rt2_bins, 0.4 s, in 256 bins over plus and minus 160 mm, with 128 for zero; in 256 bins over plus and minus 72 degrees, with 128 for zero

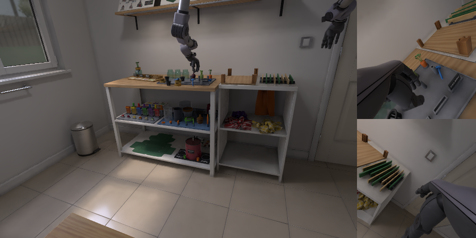R 354 -516 1130, 0 0 -100, 100 0 0, 96, tips 15 -12 123, 26 105 124, 5 106 125, -16 106 122, -40 102 103. L 446 354 970, 6 -1 -100, -96 28 -6, 22, tips 15 -28 124, 22 -66 126, 5 -65 125, -11 -40 66, -27 -38 59. Base. Camera -1141 -173 1206, 85 38 -37, 39 -92 -6

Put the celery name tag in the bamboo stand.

0 128 128 128 128 128 128 0 128 128 128 128 128 128 128 128 128 128 128 128 128 128 128 114 69 111 126 128 141 195 128 128 128 128 128 128 128 128 128 128 128 128 128 128 128 128 128 128
